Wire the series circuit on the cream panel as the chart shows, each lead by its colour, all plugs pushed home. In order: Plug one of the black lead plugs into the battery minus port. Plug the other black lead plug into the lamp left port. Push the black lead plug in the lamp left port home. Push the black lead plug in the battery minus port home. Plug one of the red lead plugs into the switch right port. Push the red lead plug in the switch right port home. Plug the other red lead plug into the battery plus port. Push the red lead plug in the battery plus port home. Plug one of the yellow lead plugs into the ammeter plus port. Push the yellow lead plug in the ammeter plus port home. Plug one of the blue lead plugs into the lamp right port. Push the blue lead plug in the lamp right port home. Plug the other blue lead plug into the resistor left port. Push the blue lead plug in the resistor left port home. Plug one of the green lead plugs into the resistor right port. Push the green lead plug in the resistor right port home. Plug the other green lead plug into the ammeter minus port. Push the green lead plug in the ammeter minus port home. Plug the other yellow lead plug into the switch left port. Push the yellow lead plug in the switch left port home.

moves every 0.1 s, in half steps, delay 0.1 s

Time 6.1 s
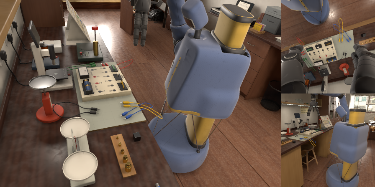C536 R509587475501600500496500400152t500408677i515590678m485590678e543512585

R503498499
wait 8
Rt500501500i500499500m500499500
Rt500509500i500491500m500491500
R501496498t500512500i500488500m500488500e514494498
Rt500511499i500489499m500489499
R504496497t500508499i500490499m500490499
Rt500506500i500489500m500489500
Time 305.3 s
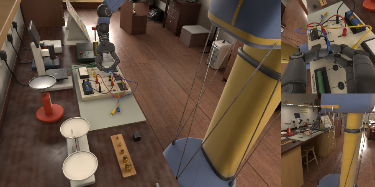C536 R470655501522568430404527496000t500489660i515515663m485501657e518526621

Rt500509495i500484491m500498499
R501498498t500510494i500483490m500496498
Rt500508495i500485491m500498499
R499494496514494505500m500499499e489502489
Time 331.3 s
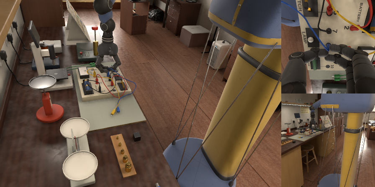C536 R468656502500600499405500469000t500489657i515512660m485501656e488507591

R504498501t500515491i500483493
R504496501t500509494i500488495m500500499
R504494499t500502498i500495498m500507502
R508490498t500484504i500512500m500517503
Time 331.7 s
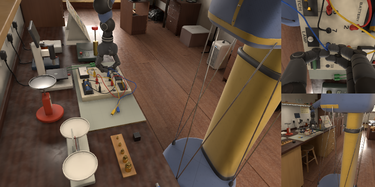C536 R468655502500600499405500469000t500493656i515509660m485504657e487506590

R508482498t500492503i500504500m500509503
R504472499t500487502i500512500m500513502
R501462498t500497500i500503500m500505501
R504446493t500490500i500511500m500512501
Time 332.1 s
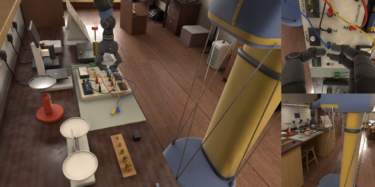C536 R469650502500600499405500469016t500480659i515519660m485518660e488503592

R505432482500496500500t500501500i500499500m500500501e496462501
R512426455495476504500m500498500
R517430425488452508500
R522452400482430511500
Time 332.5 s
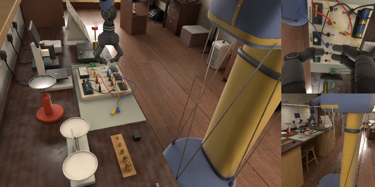C536 R470636493498600495412495453016t500480659i515519660m485519660e487496592

R525478389481418516500e484500473
R527496387479412520500e486510473
R523498390478412525500e490514480
R523500396479414529500e494522485
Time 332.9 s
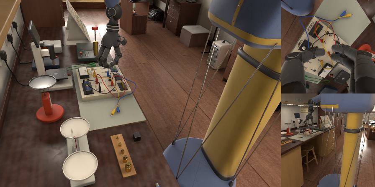C536 R475634470493597478456477413015t500481659i515518660m485518660e483497585

R524498398480414533500e493524483
R524498400481416536500e493524481
R524502398480418541500e493530475
R522518399481422545500e493542473
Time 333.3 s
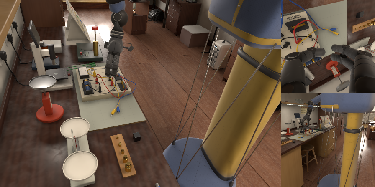C536 R479634448489591460521463409015t500481659i515518660m485518660e480501578

R519538405484426546500e493556469
R516564423486434545500e498570471
R513580440486442541500e503578474
R510580460490460532500e507574479
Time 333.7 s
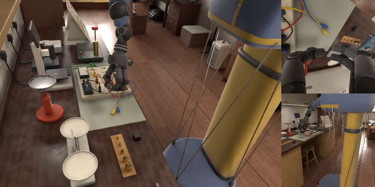C536 R482646431486583446570470436015t500481659i515518660m485518660e478513569

R507566471493476521500e512570490
R505540486495490512500e516554504
R505518496497496505500e511528509
Re507512510
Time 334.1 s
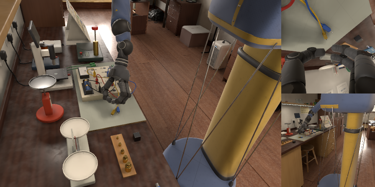C536 R483655427485580442580476446015t500481659i515518660m485518660e480522568

hold
hold
hold
hold
R501520502499508498500
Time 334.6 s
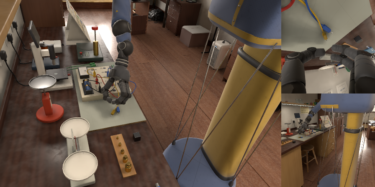C536 R483655427485580442580475446015t500481659i515518660m485518660e480523568

R501542502499516496500e507532496
R502552501499518496500
R501546498499514496500
R498536494499508498500
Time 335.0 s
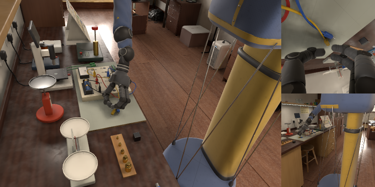C536 R483665428481580443573473437015t500481659i515518660m485518660e482531567

R499526490t500503500i500496500m500496500
Rt500504500m500495500
Rt500504500i500495500m500495500
Rt500504500i500495500m500495500
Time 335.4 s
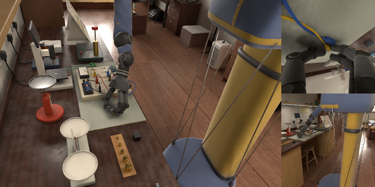C536 R482668427481580443572473437008t500484659i515515660m485514660e482534565

Rt500504500i500495500m500495500
R502498499t500501500i500501500m500495500
Rt500501499i500498499m500498499
Rt500506495i500493496m500496497
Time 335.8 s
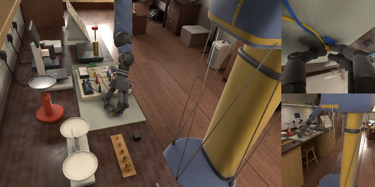C536 R483668427481580443572473437003t500486659i515514660m485509660e482534565

Rt500509494i500491495m500494495
Rt500507496i500492496m500497498
Rt500507496i500491496m500498499
R501490498t500508496i500490496m500499500
